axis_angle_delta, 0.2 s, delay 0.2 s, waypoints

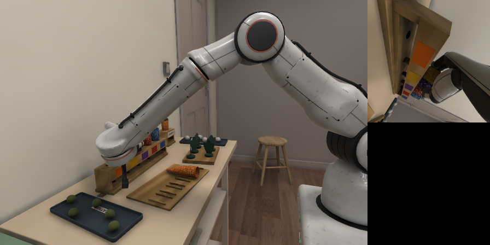R 760 1 876, 7 -98 -20, 100 7 -2, 31, tips 23 38 176, 34 90 178, 9 92 178, -15 61 79, -31 60 72. Base. Camera 227 621 1103, 44 -88 -19, -90 -44 -4

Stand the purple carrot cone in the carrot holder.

position: 0.0 0.0 -0.5; rotation: 0.70 0.46 0.55 0.2; gripper: 1.7; thumb: 0.1 2.0 -0.5; index: -0.2 -1.1 -0.3; middle: 0.0 -1.0 -0.4; ring: 0.0 0.0 0.0; little: 0.1 0.0 0.0
base: 0.0 0.0 0.0
